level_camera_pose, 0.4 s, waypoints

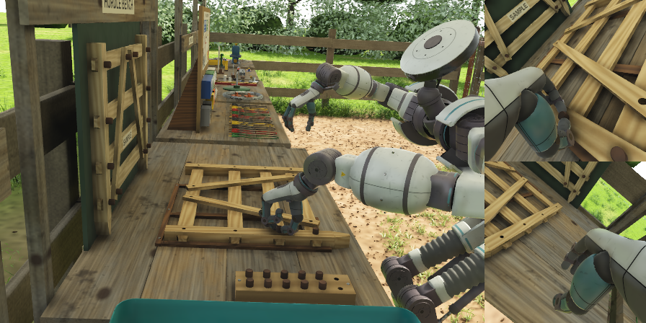R 267 429 1970, 1 100 0, -98 1 -19, 52, tips 21 22 153, 30 94 155, 5 94 155. L 125 551 1176, -3 100 1, 85 3 -53, 3, tips 24 -41 133, 27 -73 135, 9 -55 80. Base. Camera 588, 1 29 96, 100 -5 0
R567607743501600500402501481052t500500500i500500500m500500500 L531638544497600501585503447003t500500500i500500500m500500500 B500500500

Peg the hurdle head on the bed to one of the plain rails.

L531638544497600501585503447005t500501500i500499500
